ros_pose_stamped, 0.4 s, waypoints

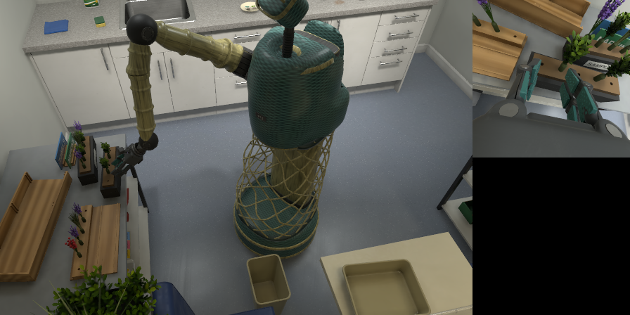R 743 -408 136, 60 -44 -66, -59 -80 0, 48. Base. Camera 1157 790 1463, -47 -47 -74, -69 72 -2
pose: {position: {x: 0.7433, y: -0.4079, z: 0.1357}, orientation: {x: 0.865, y: -0.286, z: 0.391, w: 0.127}}
gripper: {position: 0.0477}
base: {forward: 0.0000, left: 0.0000, turn_left: 0.000}

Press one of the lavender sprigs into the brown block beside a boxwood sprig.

pose: {position: {x: 0.7994, y: -0.3486, z: 0.1173}, orientation: {x: 0.887, y: -0.293, z: 0.338, w: 0.113}}
gripper: {position: 0.0363}
base: {forward: 0.0000, left: 0.0000, turn_left: -0.001}
